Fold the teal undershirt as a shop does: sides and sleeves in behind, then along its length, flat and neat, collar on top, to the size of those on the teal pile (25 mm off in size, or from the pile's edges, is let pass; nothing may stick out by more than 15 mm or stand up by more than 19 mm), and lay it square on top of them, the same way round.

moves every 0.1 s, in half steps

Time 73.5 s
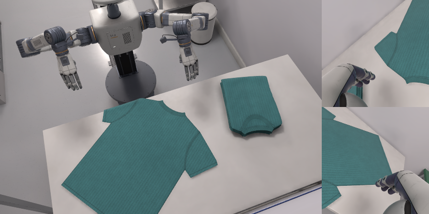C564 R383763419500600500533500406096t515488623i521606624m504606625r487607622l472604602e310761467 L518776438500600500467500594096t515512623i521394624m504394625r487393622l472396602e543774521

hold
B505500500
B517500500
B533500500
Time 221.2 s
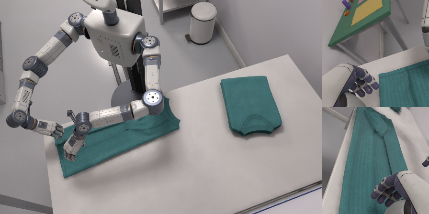C564 R343820371501600500600499498042t515519624i521575625m504575625r487576622l472578610e316778447 L381806341500600500573500569055t515488624i521418625m504418625r487417621l473416609e478761381

hold
hold
hold
L496504493500502500500t500494500i500505500m500505500r500505500l500505500
R498500500 L489508485
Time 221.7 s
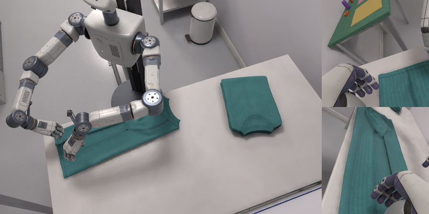C564 R343820371501600500600499499042t515519624i521575625m504575625r487576622l472578610e317778447 L380806340500600500573500568053t515487624i521419625m504419625r487418621l473417609e478761381

R498502501 L480512479500504500500i500505500m500505500r500505500l500505500
R498502501 L475516474500506500500t500497500i500502500m500501500r500503500
R496504501 L472524469500508502500t501490499i500505500m500502500
R496506501 L471528466498508501500t500497500i500502500m500501500
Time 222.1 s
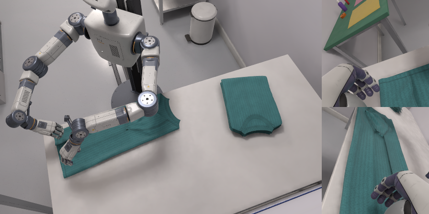C564 R342820371501600500600499498042t515519624i521575625m504575625r487576622l472578610e317778447 L376810334500600500576500565041t515480624i521425625m504424625r487424621l473422609e471764381

R498508501 L471530466498508501500t500502500i501500500
R498510501 L470534470498508500500i500498500
R498512500 L471536475500508502500
R498512500 L472536479500508502500
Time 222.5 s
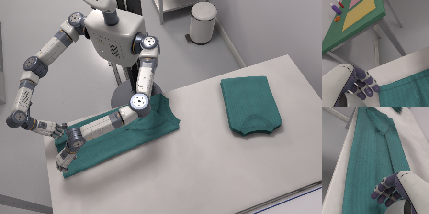C564 R341822371501600500600499499042t515519624i521575625m504575625r487576622l472578610e317779448 L369817328499600500580500560042t515481624i521425625m504425625r487424621l473422609e462769381

R498514500 L476538482498508501500
R500516500 L476540488498508500500
R500520500 L478536491
R500524500 L481534493
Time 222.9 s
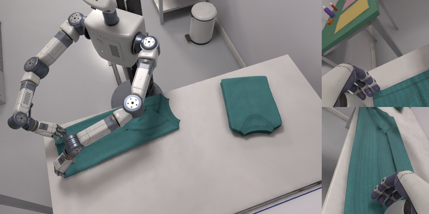C564 R341826371501600500600499498042t515519624i521575625m504575625r487576622l472578610e317781448 L364825325499600500583501556042t515482624i521425625m504425625r487424621l473422609e453774383

R500522502 L489526495
R500516500 L493520496
R500508500 L496510499
hold
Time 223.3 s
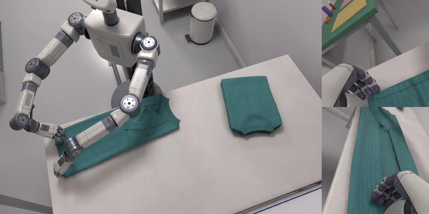C564 R341830371501600500600499499042t515519624i521575625m504575625r487576622l472578610e317783448 L362830324499600499583501556042t515482624i521425625m504425625r487424621l473422609e450776385

hold
hold
R500504500 L500504500
R500510500 L500508500
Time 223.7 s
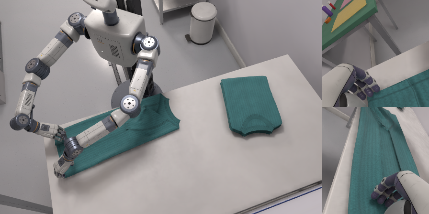C564 R341830371501600500600499499042t515519624i521575625m504575625r487576622l472578610e317783448 L362830324499600499583501556042t515482624i521425625m504425625r487424621l473422609e450776385

R500512500 L500512500
R500512500 L500512500
R500512500 L500510500e498498500
R500512500 L500510500
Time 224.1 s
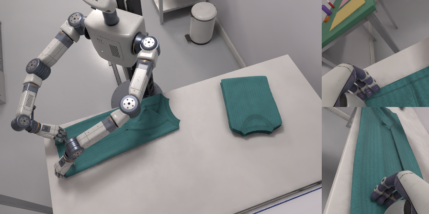C564 R341833371501600500600499498042t515519624i521575625m504575625r487576622l472578610e318784448 L362833324499600499583501556042t515482624i521425625m504425625r487424621l473422609e450777385

R500510500 L500510500
R500510500 L500510500
L498506500
hold
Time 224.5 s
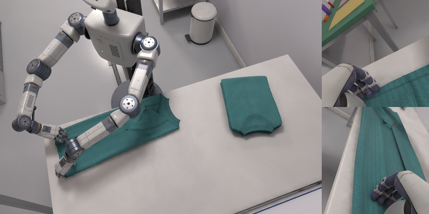C564 R341834371501600500600499499042t515519624i521575625m504575625r487576622l472578610e318785448 L362834324499600499583501556042t515482624i521425625m504425625r487424621l473422609e449778385

Rt500500501
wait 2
Rt500499500
hold
R500504500 L500504500
R500506500 L500506500
L500508500
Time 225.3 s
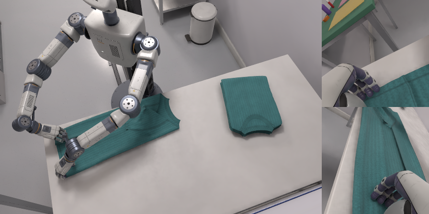C564 R341834371501600500600499499042t515518624i521575625m504575625r487576622l472578610e318785448 L362834324499600499583501556042t515482624i521425625m504425625r487424621l473422609e449778385

R500506500
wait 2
Li501500500
Rt500505500i500495500m500495500r500495500l500496500 Lt500495500i500505500m500504500r500505500l500505500
R500506498 L502508500
R504508499t500505500i500495500m500495500r500495500l500496500 L504508501i500505500m500504500r500505500
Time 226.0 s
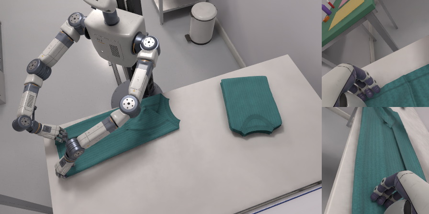C564 R341834371501600500600499498037t515520625i521572625m504572625r487572622l472575610e318785448 L362835324499600499583502556037t515479624i521428625m504428625r487428621l473426609e449778385

R507508497t500505500i500495500m500495500r500495500l500496500 L506508501t500496500i500505500m500504500r500505500l500505500
R507508497t500505500i500495500m500495500r500495500l500495500 L506510501t500496500i500505500m500504500r500505500
R506508499t500505500i500495500m500495500r500495500l500495500 L506510501t500496500i500505500m500504500r500505500l500505500
R506508499t500506500i500495500m500495500r500495500l500495500 L506510501t500496500i500505500m500504500r500505500l500505500
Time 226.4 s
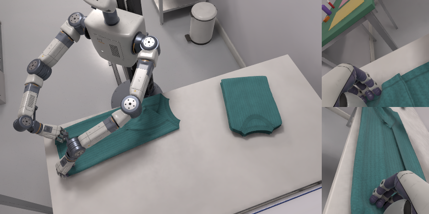C564 R343834371501600500600499498029t515523625i521567625m504567625r487567622l472570610e318785448 L363835325499600499583502556030t515476624i521432625m504432625r487433621l473430609e451778384

R507508497t501506500i500495500m500495500r500495500l500494500 L506510501t500496500i500505500m500504500r500505500l500505500
R507510497t501507500i500495500m500495500r500495500l500494500 L506512501t500495500i500505500m500504501r500505500l500505500
R507510497t501507500i500494500m500495500r500495500l501494500 L506512501t500495500i500506500m500504501r500505500l500505500
R506510499t500507499i500494500m500495500r500495500l501494500 L506510501t500495500i500506500m500505500r500505500l500505500
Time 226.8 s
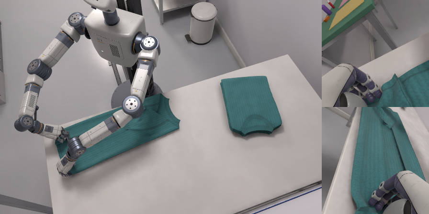C564 R344834371501600500600499499018t515528625i521561626m504561625r487561622l472563610e319785448 L364835325498600499583502556021t515472625i521437626m504436625r487439622l472437609e453778384

R507510497t500508499i500494500m500495500r500495500l500494500 L506512501t500495500i500506500m500506500r500505500l500505500
R505510497t500507499i500493499m500495500r500495500l500494500 L506512501t500494500i500507500m500505500r500505500l500505500
R507510497t501506500i500493500m500495500r500495500l500494500 L508512502t500493500i500507499m500505500r500505500l500505500
R506510499t501507500i500493499m500495500r500494500l500494499 L508512502t501493500m500506500r500505500l500505500
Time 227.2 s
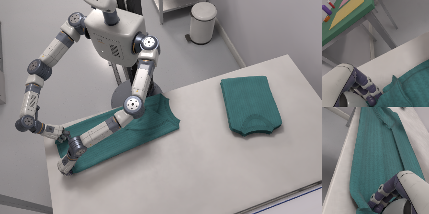C564 R346834371501600500600499498007t514533625i521555626m504554626r487554622l472555610e319786447 L365834326498600499583502556009t514467625i521443627m504443626r487446622l472444609e454778384

Rt501502499i500492498m500495499r500494500l500494499 Lt501492499i500502499m500506500r500506500l500506500
R500510498m500494500r500495500 Lt501491499m500506499r500506500l500506500
Rt502507499i500498500m500499500 L502512499t501496499m500507499
Rt502516497i499496499m500499499 Lt501491498i500505499m500503499
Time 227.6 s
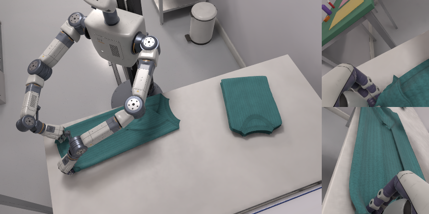C564 R346834371501600500600499499003t514531625i521548625m504550626r487548622l472549609e319786447 L365834327498600499583502556005t514465626i521443626m503447627r487452622l472451610e455778384

Rt503524493i499491496m500498497 Lt502482494i499510497m501505497
Rt504528490i498487495m500495497 Lt503474491i499513495m501507496
Ri499487495 Lt504472489i499513495m501508496
hold
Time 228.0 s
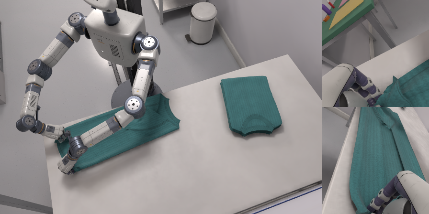C564 R346834371501600500600499499000t513535625i519549625m504551625r487547622l472549609e319786448 L365834327499600499583502556002t514463625i521446626m504447626r487452622l472451609e455778384

Rm501494497
Rm501494497
Rt504526490 Li498513495
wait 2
R500506500 L502506499
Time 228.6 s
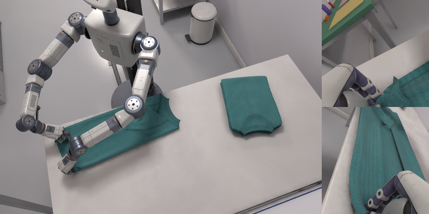C564 R346834371501600499600499498000t514537625i525548625m504551625r487547622l472549609e319786447 L365834327499600499583502556001t514463625i521446626m504447626r487452622l472451609e455778383

R500498500 L502500499
R500490500 L502490499
R502480500 L504478499500500500500
R505470503 L506468501499500504500
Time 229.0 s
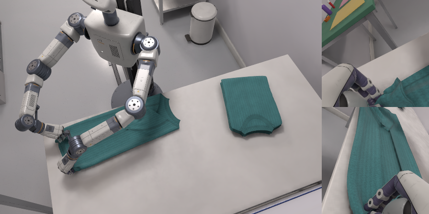C564 R346831371501600500600499498000t514538625i525548625m504551625r487547622l472549609e318785448 L366831326499600499583501556001t514462625i520446626m504447626r487453622l472451609e456777383

R507464504497500503500 L507464504499500506500
R508464502 L507464504496500507500
R508464502499500504500 L507466504496500507500
R507468504499500504500 L510470502499500506500
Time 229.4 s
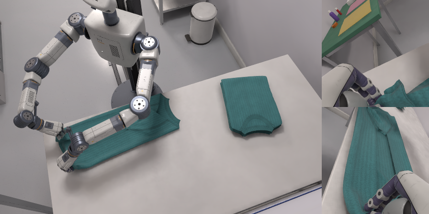C564 R348823372498600499600502498000t514538625i525548625m504551625r487547622l472549609e316782448 L367824327494600497582507556001t514462625i520446626m504447626r487453622l472451609e462774382

R507474504499500504500m500493497 L508472502499500506500
R505480503 L506478501
R504486501 L503486503500500502500
R502494500500500500500 L502494500500500502500
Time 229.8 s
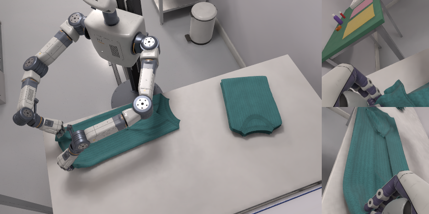C564 R349819372497600498600503498000t513539625i525548625m504550625r487547622l472549609e315780449 L368820328491600496582510556001t514462625i520446626m504447626r487453622l472451609e465773381

hold
R500500500 L500500500
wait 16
R502492500500500502500 L502492500500500502500
R505482503 L506482501e513486499
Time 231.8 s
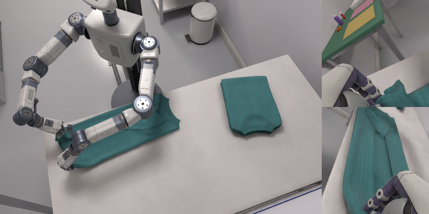C564 R349819372496600498600504498000t513539625i525548625m504550625r487547622l472549609e315780449 L368819328490599496582510556001t514462625i520446626m504447626r487453622l472451609e466773381

R511470507498500501500 L512468503497500505500
R515460508497500503500 L515460508496500507500
R519452509499500504500e493474503 L521454507496500507500
R522448511499500504500e492466500 L523448507496500509500
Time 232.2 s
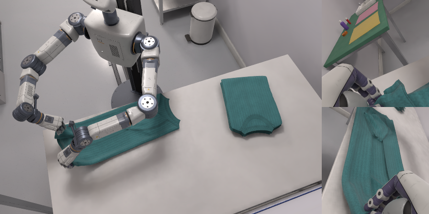C564 R352811374494600497600506498000t513539625i525548625m504550625r487547622l472549609e314776449 L371811329486599493582515556001t514462625i520446626m504447626r487453622l472451609e473769381

R524448512499500506500e496474501 L527446508498500510500
R526448512499500506500e498476501 L528448511498502510500
R528448513497500503500 L530450511496500509500
R530450513499500504500 L532452514496500509500
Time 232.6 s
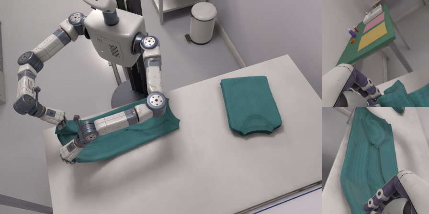C564 R357799376490599495600509498000t513539625i525548625m504550625r487547622l472549609e313770449 L377800331479597490580523555000t514462625i520446626m504447627r487453622l472451609e483766381

R534452514499500504500 L534452514496500509500
R538454515499500504500 L538454515498500510500
R538456515499500504500 L539456516498500510500
R539458516499500504500 L539458517498500510500e549488512
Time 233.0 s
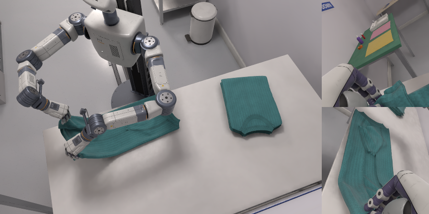C564 R365789380487599494599513498000t513539625i525548625m504550625r487547622l472549609e314766448 L385790334472595487578530554000t514462625i520446626m504447627r487453622l472451609e493764383

R541460518497500503500 L541460518496500507500e550488514
R543462518497500503500 L543462518496502507500
R543464518499500504500 L545466519498502508500
R545466519499500504500 L545468517498500508500
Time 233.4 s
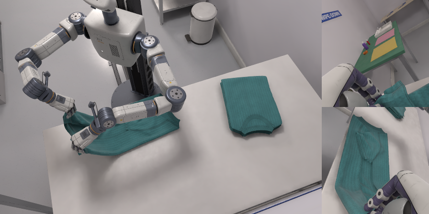C564 R373782383485599492599515498000t513539625i525548625m504550625r487547622l472549609e316760446 L392782338467593485577536553000t514462625i520446626m504447627r487453622l472451609e504763387

R543472516499500504500 L543472516498500508500
R538476515 L537476517499500506500
R528482513500500502500 L528482513499500504500
R519488509 L519490509499500504500
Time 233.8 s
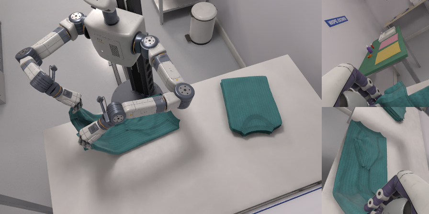C564 R382776387482598491598518498000t513539625i525548625m504550625r487547622l472549609e319757444 L402776341462591483575541553000t514461625i520446626m504447627r487453622l472451609e513763391

R509494504 L509496504
L502500500500500500500
hold
hold
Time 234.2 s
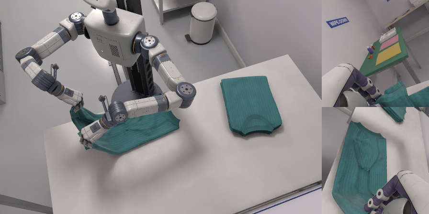C564 R383775387482598491598518498000t513539625i525548625m504550625r487547622l472549609e320756444 L403775342461591483574542553000t514461625i520446626m504447627r487453622l472451609e514763391

hold
hold
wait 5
R498500501 L498498500 B500500501
R495500503 L494498501500502500500 B500500503
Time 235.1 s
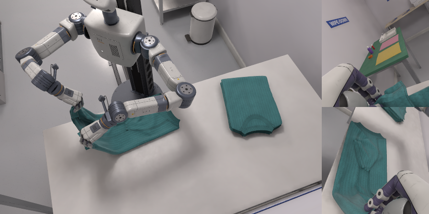C564 R383775387482598492598518498000t513539625i525548625m504550625r487547622l472549609e319756444 L403775342461591483574541553000t514461625i520446626m504447627r487453622l472451609e514763391

R493500503500502502500 L489500502 B500500505
R491500504 L487500503500502500500 B500500506
R488500505500502500500 L483500502500504500500 B500500507
R486500505500504500500 L481500504 B500500508
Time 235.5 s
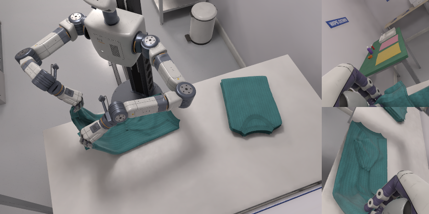C564 R383775387481598491598518498000t513539625i525548625m504550625r487547622l472549609e319757443 L403775342461591483575541552000t514461625i520446626m504447627r487453622l472451609e514763392

R485500505500504500500e495500503 L478500505500504500500e485492492 B500500509
R482500506500504500500e482498516 L476500505500504500500 B500500510
R479500509500506500500 L472498504500504500500 B500500512
R477498511500506500500 L470500505500506500500 B500500513
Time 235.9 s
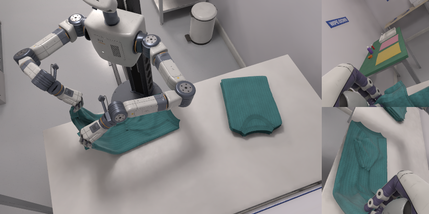C564 R383775388481598491598519497000t513539625i525548625m504550625r487547622l472549609e318756443 L402775342461591483575541552000t514461625i520446626m504447627r487453622l472451609e514761392

R477500509500506500500 L468502507500506500500 B500500514
R475500509500506500500 L464500506500506502500 B500500516
R473500510500506500500 L462500505500506502500 B500500517
R471500512500508500500 L461500507500508500500 B500500518
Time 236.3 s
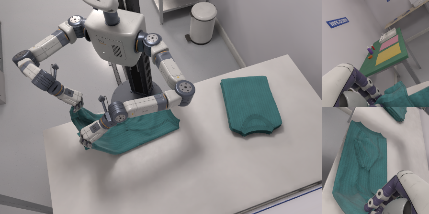C564 R383775387481598491598519498000t513539625i525548625m504550625r487547622l472549609e316757441 L402775342461591483574542552000t514461625i520446626m504447627r487453622l472451609e513762394

R470500513500508500500 L459498509500508500500 B500500518
R468500515500508500500 L455498508500508500500 B500500519
R468500515500508500500 L453500507498508500500 B500500520
R466500514500508500500 L453500507498508500500 B500500521
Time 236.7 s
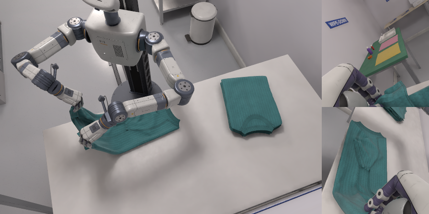C564 R383775388481598491598518497000t513539625i525548625m504550625r487547622l472549609e314758439 L402775342461591483575542552000t514461625i520446626m504447627r487453622l472451609e512762395

R466500514500508500500 L451500509500508500500 B500500521
R464500514500510500500 L450498511500508500500e461496484 B500500522
R461500516500510500500 L448498510500510500500e464494487 B500500523
R461500516500510500500 L446500510500510502500e462496487 B500500523
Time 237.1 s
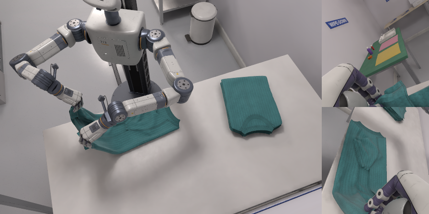C564 R382775388481598491598518497000t513539625i525548625m504550625r487547622l472549609e313759436 L402775342461591483575542552000t514461625i520446626m504447627r487453622l472451609e511761397

R463500516502508500500 L446502510500508500500 B500500524
R461498516502510500500e470498530 L446498510500508500500 B500500524
R461502517500510500500e467498533 L446500510500510500500 B500500524
R459500519500510500500 L444500511500510500500 B500500524
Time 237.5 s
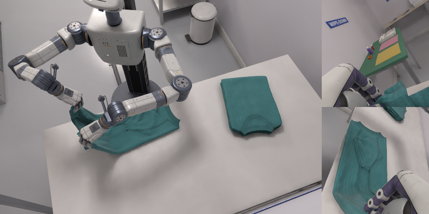C564 R382775388481598491598518497000t513539625i525548625m504550625r487547622l472549609e311760434 L402775342461591483575542552000t514461625i520446626m504447627r487453622l472451609e510761400

R459498517500510500500 L442500511500510500500 B500500525
R459500517500510500500 L442500511500510500500 B500500525
R461500517500510500500 L444500509500510500500 B500500525
R459500517500510500500 L444500511500510502500e456496487 B500500525
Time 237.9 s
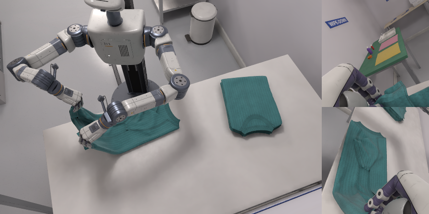C564 R382775388482598491598518497000t513539625i525548625m504550625r487547622l472549609e310760432 L402775342461591483575541552000t514461625i520446626m504447627r487453622l472451609e507761403

R459500517500510500500 L444500511500510502500 B500500525
R459500517500510500500 L444500511500510500500 B500500525
R461500517500510500500 L446500510500510500500 B500500524
R461500516500510500500 L446498510500510500500 B500500524
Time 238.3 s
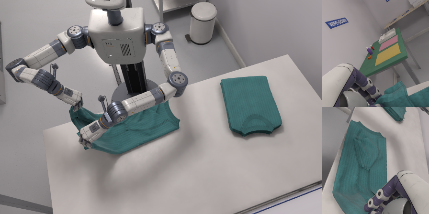C564 R382775388482598491598518497000t513539625i525548625m504550625r487547622l472549609e309761430 L402775342461591483575542552000t514461625i520446626m504447627r487453622l472451609e506761406

R463500516502510500500 L446500510500510500500 B500500523
R463500516502508500500 L448500510500508500500 B500500523
R463500516500508500500 L451500509500508500500 B500500522
R464500514500508500500 L453500509500508500500 B500500521
